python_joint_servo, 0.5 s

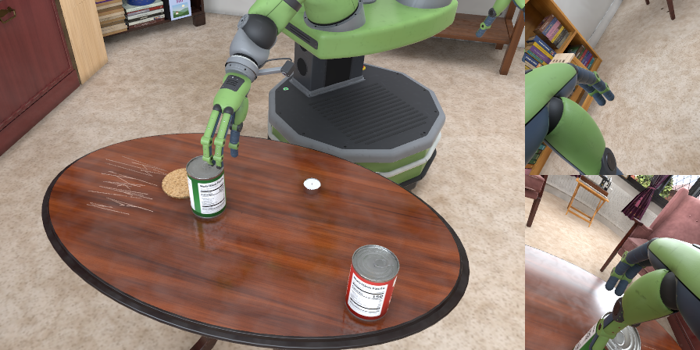R joints -8 46 -76 117 156 34 -130, 485 -730 617, 20 -28 -94, 56 -75 35, 65, tips 15 1 145, 23 81 144, 6 81 144. L joints -46 29 -8 120 -74 34 97, 519 -35 700, 0 0 -100, -100 0 0, 118, tips 15 27 141, 23 -110 144, 6 -110 144. Torso joints 167. Camera 1178 -1035 1197, -67 37 -64, 49 87 0
right.servo_j([-0.133, 0.797, -1.320, 2.038, 2.718, 0.599, -2.263])
right.gripper.move(0.065)
right.move_thumb(0.015, 0.001, 0.145)
right.move_index(0.023, 0.081, 0.144)
right.move_middle(0.006, 0.081, 0.144)
left.servo_j([-0.796, 0.504, -0.138, 2.097, -1.292, 0.595, 1.700])
left.gripper.move(0.118)
left.move_thumb(0.015, 0.027, 0.141)
left.move_index(0.023, -0.110, 0.144)
left.move_middle(0.006, -0.110, 0.144)
torso.move(0.167)

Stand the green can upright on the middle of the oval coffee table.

right.servo_j([-0.098, 0.746, -1.343, 2.026, 2.679, 0.563, -2.236])
right.gripper.move(0.118)
right.move_thumb(0.015, -0.027, 0.142)
right.move_index(0.023, 0.110, 0.144)
right.move_middle(0.006, 0.110, 0.144)
left.servo_j([-0.796, 0.503, -0.138, 2.096, -1.292, 0.595, 1.699])
